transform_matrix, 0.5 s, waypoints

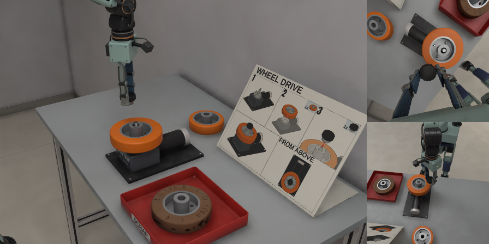R 563 61 203, 1 0 -100, -56 -83 -1, 48. Base. Camera 236 -1091 779, 36 79 -49, 91 -41 0
matrix: 0.829 -0.559 0.013 0.563 -0.559 -0.829 -0.001 0.061 0.011 -0.007 -1.000 0.203; gripper: 0.048
base: 0.000 0.000 0.000

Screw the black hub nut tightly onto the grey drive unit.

matrix: 0.958 -0.287 0.009 0.559 -0.287 -0.958 -0.008 -0.011 0.011 0.005 -1.000 0.198; gripper: 0.038
